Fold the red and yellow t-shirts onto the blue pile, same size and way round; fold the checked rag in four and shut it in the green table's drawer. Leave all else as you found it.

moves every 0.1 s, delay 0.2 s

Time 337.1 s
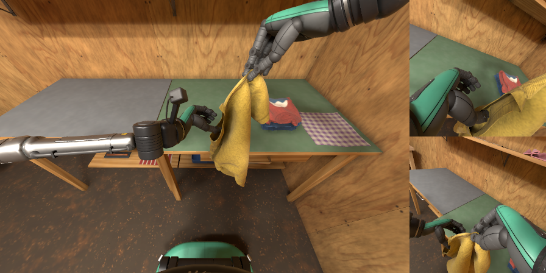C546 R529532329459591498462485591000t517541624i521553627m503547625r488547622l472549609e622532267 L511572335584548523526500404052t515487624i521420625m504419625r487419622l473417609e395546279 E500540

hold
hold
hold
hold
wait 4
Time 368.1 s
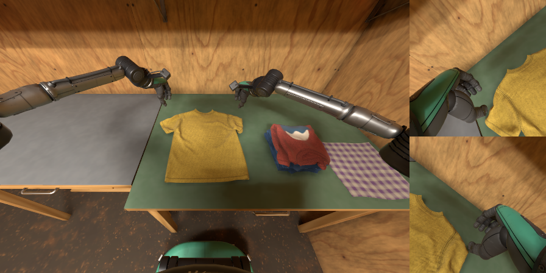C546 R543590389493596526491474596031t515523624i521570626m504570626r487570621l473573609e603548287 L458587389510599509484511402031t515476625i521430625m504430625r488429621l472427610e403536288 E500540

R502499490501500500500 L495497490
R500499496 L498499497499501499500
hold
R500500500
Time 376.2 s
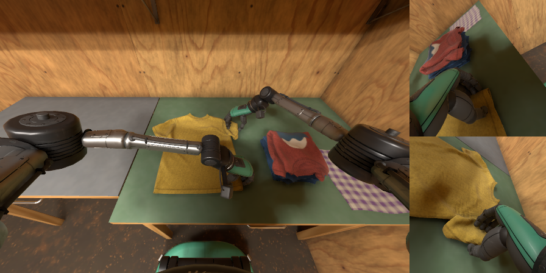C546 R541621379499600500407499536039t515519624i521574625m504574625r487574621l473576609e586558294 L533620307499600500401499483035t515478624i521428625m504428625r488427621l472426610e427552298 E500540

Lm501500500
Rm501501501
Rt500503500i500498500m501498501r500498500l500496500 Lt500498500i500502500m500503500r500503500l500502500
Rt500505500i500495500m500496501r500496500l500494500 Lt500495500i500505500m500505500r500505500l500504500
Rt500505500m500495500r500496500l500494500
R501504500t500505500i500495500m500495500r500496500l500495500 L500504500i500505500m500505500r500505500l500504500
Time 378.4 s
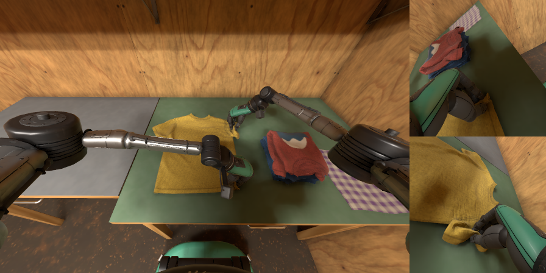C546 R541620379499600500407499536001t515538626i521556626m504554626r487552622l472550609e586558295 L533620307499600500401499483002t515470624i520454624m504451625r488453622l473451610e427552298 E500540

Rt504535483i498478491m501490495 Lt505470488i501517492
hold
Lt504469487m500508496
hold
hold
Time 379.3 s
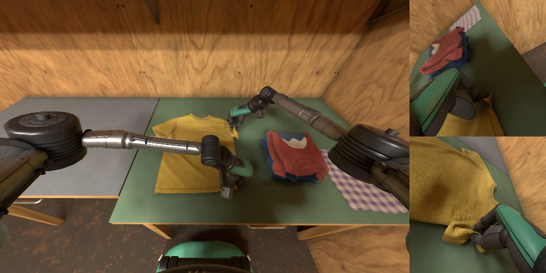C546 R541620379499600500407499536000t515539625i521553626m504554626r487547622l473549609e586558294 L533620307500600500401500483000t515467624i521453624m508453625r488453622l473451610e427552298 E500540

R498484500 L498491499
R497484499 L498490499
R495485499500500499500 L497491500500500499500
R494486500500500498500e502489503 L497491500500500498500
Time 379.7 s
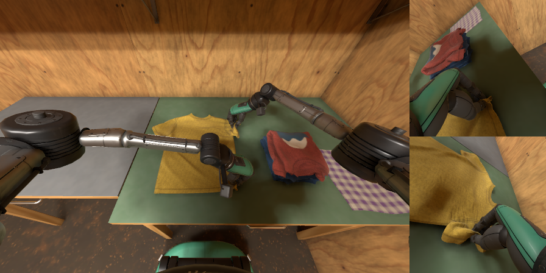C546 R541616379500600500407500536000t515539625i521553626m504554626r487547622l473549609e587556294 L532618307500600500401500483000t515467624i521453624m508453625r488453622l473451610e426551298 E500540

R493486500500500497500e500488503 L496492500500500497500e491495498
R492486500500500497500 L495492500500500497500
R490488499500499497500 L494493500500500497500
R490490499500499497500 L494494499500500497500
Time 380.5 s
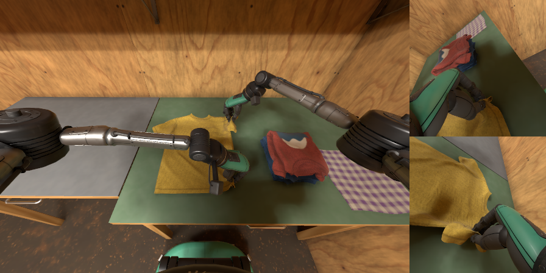C546 R535606379506600500407506536000t515539625i521553626m504554625r487547622l473549609e586550296 L529612307506600500402506483000t515467624i521453625m508453625r488453622l473451610e419549296 E500540

hold
hold
hold
hold
hold
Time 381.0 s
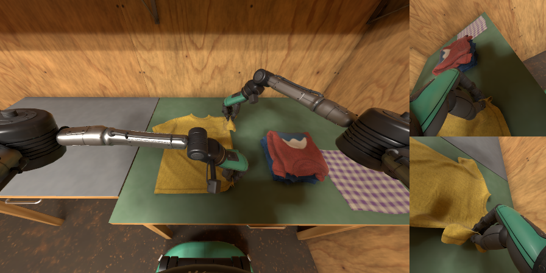C546 R534605379507600500407506536000t515539625i521553626m504554625r487547622l473549609e586549296 L529611307507600499402507483000t515467624i521453625m508453625r488453622l473451610e419549295 E500540

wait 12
R496498499500500499500 L498499500501500499500
R492496499500500498500 L496498500501500498500
R487494500500500497500 L493498499500500496500
R484494500500500496500 L491498499500500495500
R481494500500500496500 L490498500500500494500
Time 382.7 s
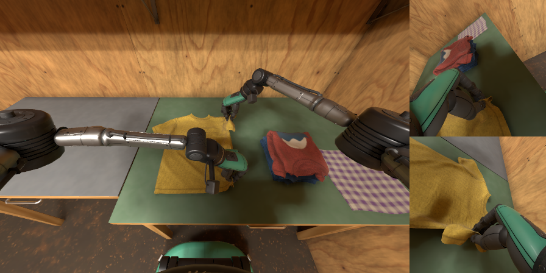C546 R532605379508600500407507536000t515539625i521553626m504554625r487547622l473549609e585549297 L528611307508600500402508483000t515467624i521453625m508453625r488453622l473451610e417549295 E500540

R480495500500500495500 L490499500500500494500
R480497499500500495500 L490499500500500494500
R480499499500500495500 L490500500500500494500
R480500500500500496500 L489501500500500495500
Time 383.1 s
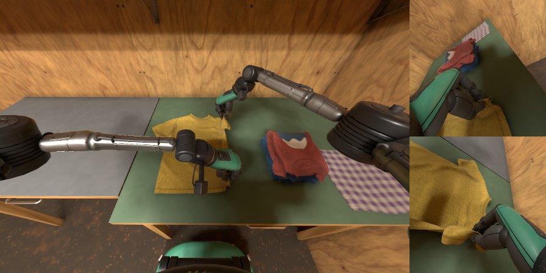C546 R525603379514599500408513536000t515539625i521553626m504554625r487547622l473549609e580547299 L524610307516599500403516483000t515467624i521453625m508453625r488453622l473451610e411550291 E500540

R479502500500499496500 L489502499499500495500
R479504500501500496500 L489502499499500494500
R479506499501500496500 L489503500500500494500
R479507499500500496500 L489504500500500495500
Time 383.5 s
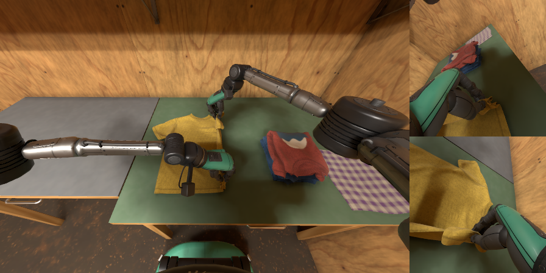C546 R517603379520598499409519536000t515539625i521553626m504553625r487547622l473549609e573546301 L520611307524597500404523483000t515467624i521453625m508453625r488453622l473451610e405551287 E500540

R480507500500500496500 L489504500500500495500e489498492
R481508500500500496500e477497502 L490504500500500494500
R483509500501500496500 L490504500500500494500
R484510500501500496500 L491505499500500495500
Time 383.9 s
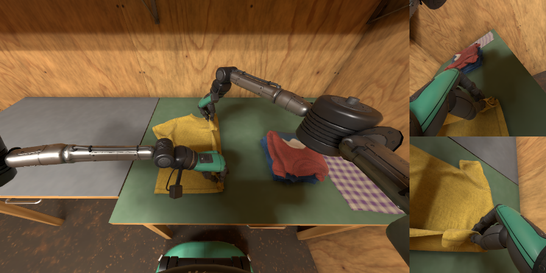C546 R509606379526597500410524536000t515539625i521553626m504553625r487547622l473549609e564546302 L516612307531595500406531483000t515467624i521453625m508453625r488453622l473451610e400551283 E500540

R485513499500500497500 L491506500500500496500
R485513499500500497500 L492506500500500496500
R487513500500500497500 L492506500500500496500
R490511500 L494505500500500496500
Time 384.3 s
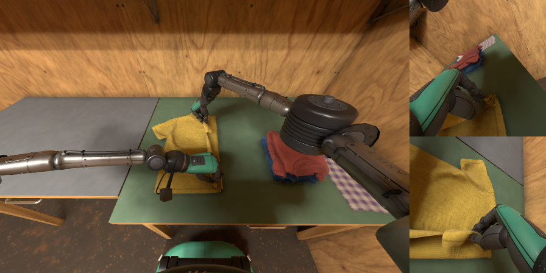C546 R503610378531595500411529536000t515539625i521553626m504553625r487547622l473549609e554546302 L512614307538592500409538483000t515467624i521453625m508453625r488453622l473451610e396552279 E500540

R494508500500500498500 L495504500
R497504500 L498502500500500499500
hold
hold
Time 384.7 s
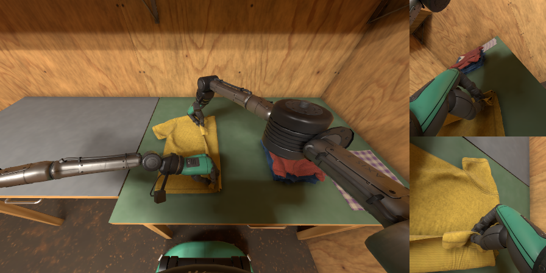C546 R499614378534594499412532536000t515539625i521553626m504553625r487547622l473549609e545547301 L510616307543590500411542483000t515467624i521453625m508453625r488453622l473451610e394557274 E500540

R500500500 L500500499
hold
hold
R499500500500500503500i498480491 L500500500500500502500t503471488i498516492
R499501500500500506500t503524489i499489495m500497497r500506501l498505501 L499500500500500505500t502479493i499508496m497503498r499495500l499496500e503484511
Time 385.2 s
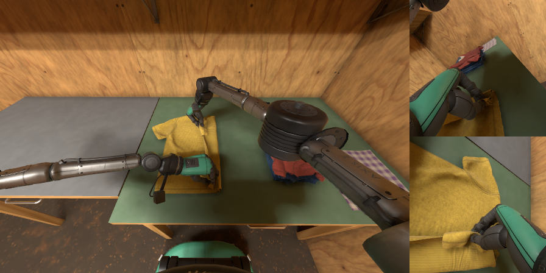C546 R498615378534594500413532536000t515539625i521553626m504553625r487547622l473549609e543548301 L510616307543590500411542483000t515467624i521453625m508453625r488453622l473451610e394557274 E500540

R497502500500500507500t501503496i500505499m500507499r499514501l498511501 L498500500500500506500t501494498i500493500m497491500r499488500l498489501
R495501501501501506500t500487499i499509498m500511499r500522502l499518500 L496500500500500506500t500506500i500488500m498483500r500483501l499484500
R491501500501502506500t500484500i499515500m500513501r500515499l501518499 L494501499500500506500t500509501i499484501m499486500r501489500l500486500
R490501500500502507500t500483501i499514500m500511501r501509499 L493500499500500506500t500511502i500485500m499488500r501492500l501493499
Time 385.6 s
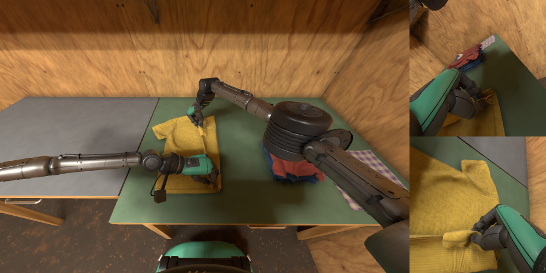C546 R497616379528596500411527536001t515540624i521555626m504556625r487553622l471554610e546549301 L509616307538592500409538483000t515464623i521449625m505450625r487448622l472447610e394553277 E500540

R489501500500502508500t500493500i500507500m500505500 L493500500500500506500t500505501i500492500r500495499l501494499
R489500501500502507500t500499500m500501500 L493500500500500506500t500501500i500498500m500497500
R489500501501502506500 L493500500500500506500l500497500
R488500500501502506500i500499500 L493500500500500505500i500501500
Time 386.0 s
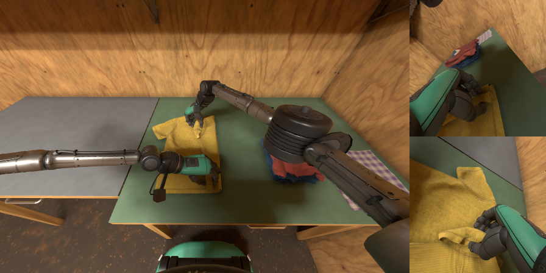C546 R493616379519598500409518539031t515523624i521570625m504569625r487569622l472571609e548550301 L506617307531595500406530483026t515474625i521432625m504433625r488435622l472434609e395549278 E500540

R489500500500503506500 L493500500500500504500
R489500500500503505500 L494500499500500504500
R489500500500503504500 L494499500500500503500
R488500500501503503500 L493499500500500503500
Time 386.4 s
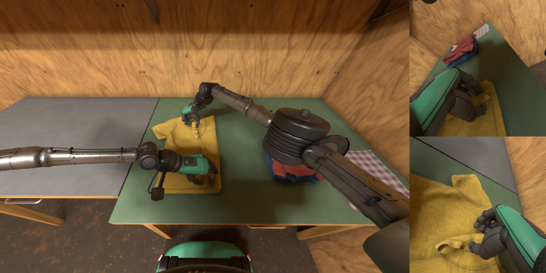C546 R488616379510599500410510542030t515524624i521569625m504569625r487569622l472572609e547552300 L503617307524597500404523483025t515473624i521433625m504433625r487433621l472430609e394547278 E500540

R489500499500503503500 L493499500500500503500
R489500499500503504500 L493500500500500503500
R490500500500503504500 L494500500500500503500
R490500500501502503500 L495500499500500503500
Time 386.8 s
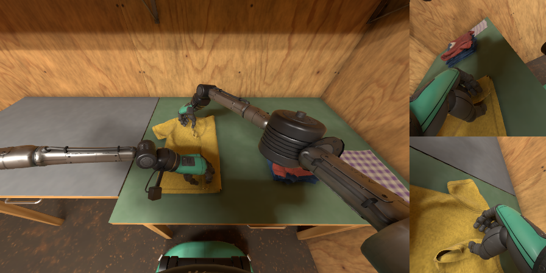C546 R483617379506600500411505546029t515524624i521569625m504569625r487569622l472572609e545553300 L500617307519598500403519483025t515473624i521433625m504433625r487433621l472430609e393545277 E500540

R492500500501502502500 L496499499
R494499500500502502500 L496499500500500501500
hold
hold
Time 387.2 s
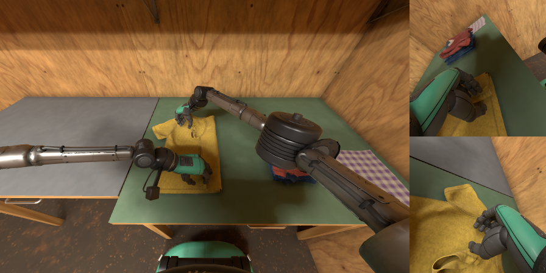C546 R479617379501600500413501549029t515524624i521569625m504569625r487569622l472572609e544553299 L498617307516599500403516482025t515473624i521433625m504433625r487433621l472430609e392544276 E500540

R500500500
hold
hold
R499493499t500497500i500503500m500503500r500503500l500503500 L497493502500500502500t500503500i500497500m500497500r500496500l500497500e501492502
R497485497 L493485505500501505500t500504500i500496500m500496500l500496500
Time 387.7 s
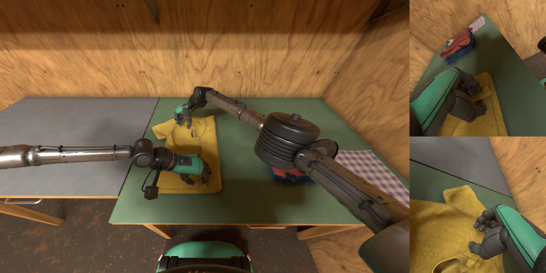C546 R478617379500600500413500550029t515524624i521569625m504569625r487569622l472572609e543553299 L497617307515599500403515482025t515473624i521433625m504433625r487433621l472430609e392544276 E500540

R497477496 L488477509500501507500
R499475494e517488506 L483474512500500507500
R504474492500499500500 L478474515500499506500r500499500
R512475490 L473476517500498504500
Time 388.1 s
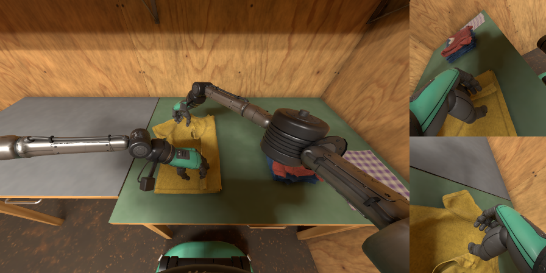C546 R477610378500600500413500550035t515522624i521572625m504572625r487572622l472574609e546552300 L493610310508600500402508483033t515477624i521430625m504429625r487429621l472427609e391540276 E500540

R523477488499499500500 L469478519499497502500
R532477486499499500500 L467479521
R540478484499498500500 L465481522500498502500
R546480483e553491492 L464482523500497502500
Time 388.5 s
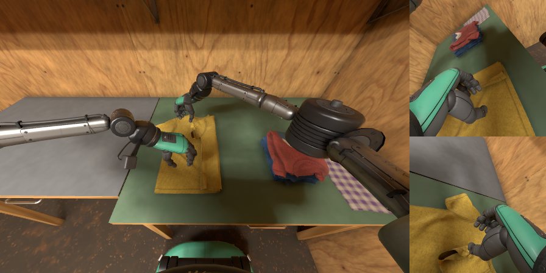C546 R483600374500600500413500549035t515521624i521572625m504572625r487572622l472574609e559548302 L481601317504600500402504480033t515477624i521429625m504429625r487428621l472427609e387536271 E500540

R549483482499498500500e552491488 L464485524500497502500
R549484480 L465487525500497502500
R546487479 L466490525
R542489478499498500500 L468492527500497501500
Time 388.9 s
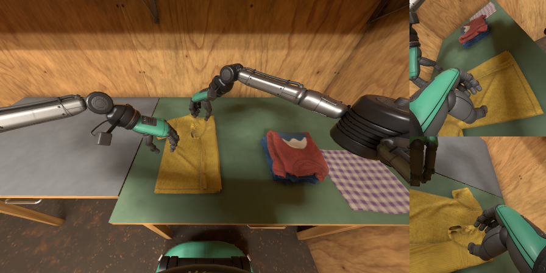C546 R502593367500600501412500547035t515521624i521572625m504572625r487572622l472574609e581544299 L466594326502600500403502476033t515477624i521429625m504429625r487428621l472427609e383534265 E500540

R536492476499497500500 L471496528500497501500e502497504
R530494473499496500500 L474499529500497501500e505496509
R527495470499495500500 L476500531500497501500
R525495467499495500500 L477500533500496501500
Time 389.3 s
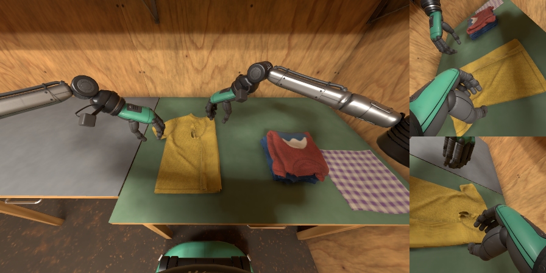C546 R518588357500600501410500544035t515521624i521572625m504572625r487572622l472574609e599543291 L453591338501600500404501473033t515477624i521429625m504429625r487428621l472427609e383534264 E500540

R523496463499495500500 L478500535500496501500
R521497460499494500500e527495472 L479500536500496500500
R519497460500494500500 L482500536501497500500
R516498462500495500500 L484500534501497500500
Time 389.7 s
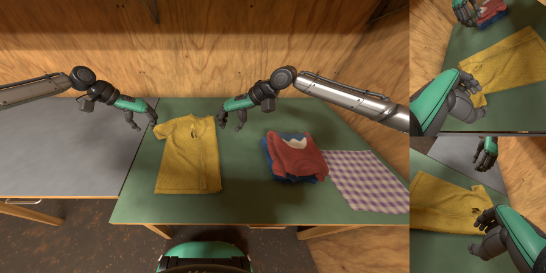C546 R528587343500600500408500538035t515521624i521572625m504572625r487572622l472574609e611543281 L444591351500600499405500468033t515477624i521429625m504429625r487428621l472427609e386534270 E500540

R512499467499496500500 L488500527
R508499476 L492499520500498501500
R504500487 L496499511
L498500505
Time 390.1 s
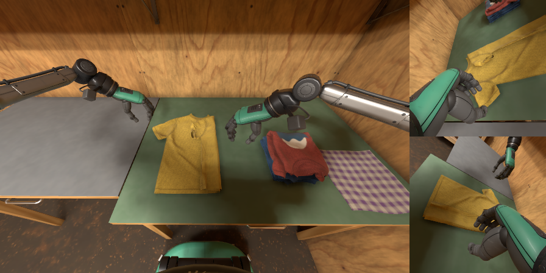C546 R534586328500600501405500532035t515521624i521572625m504572625r487572622l472574609e620541269 L438591364501600499406500465033t515477624i521429625m504429625r487428621l472427609e392535278 E500540

L499500501501500500500
hold
R500499500 L501500500t500497500i500503500m500503500r500502500l500503500
R500499500500499500500 L507500502i500502500m500501500r500504500
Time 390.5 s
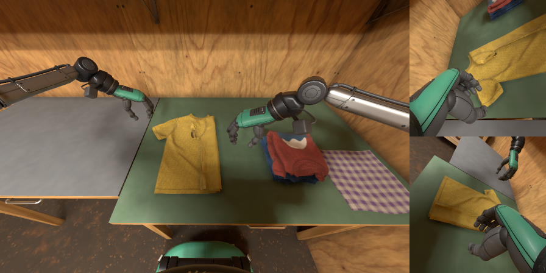C546 R534586326500600500405500532035t515521624i521572625m504572625r487572622l472574609e622541267 L437591366500600500407500464033t515477624i521429625m504429625r487428621l472427609e394536280 E500540

L515500505t501489498i500506499m500503499l500503500e507497508
L524501508t500499500i500501500m500501500e511496511
L530502510t500493498i500504499m500503499
L535503510t499504501i500499501m500501501
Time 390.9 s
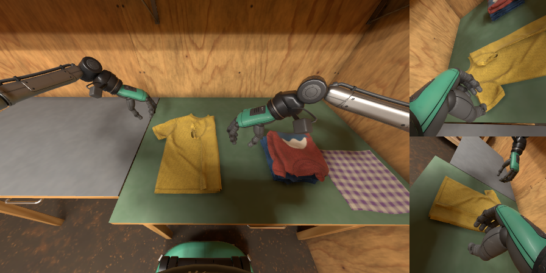C546 R534586326500600500405500531035t515521624i521572625m504572625r487572622l472574609e622541267 L441591367500600500407500464023t515471623i521434625m504431625r487432621l472430609e395535281 E500540

L537505511t500499500i500501500m499500500
R500500499 L537506511t500504501i500498500m500500501
L537507510i500499500
L536508509e523501516
